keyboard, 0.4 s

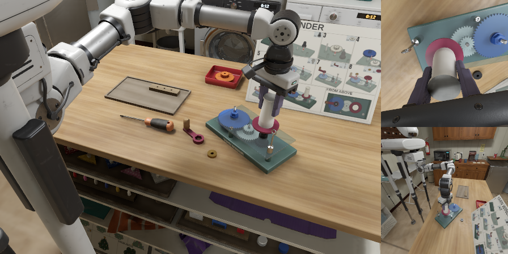R 208 493 664, 0 100 0, -61 0 79, 37. Base. Camera 1470, -1 64 77, 100 1 0

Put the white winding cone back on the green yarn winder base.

> f10 x8
